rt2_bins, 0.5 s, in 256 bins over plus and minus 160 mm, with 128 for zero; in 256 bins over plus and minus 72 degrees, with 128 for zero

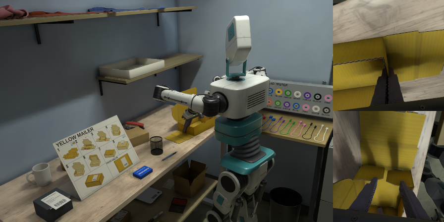R 439 -191 76, -1 43 -90, -100 -3 0, 55. L 446 35 28, 42 2 -91, -5 100 0, 2. Base. Camera -863 1316 850, 71 -61 -35, -66 -75 -5

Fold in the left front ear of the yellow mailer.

0 133 100 166 137 104 150 164 127 128 128 127 128 128 255 128 128 128
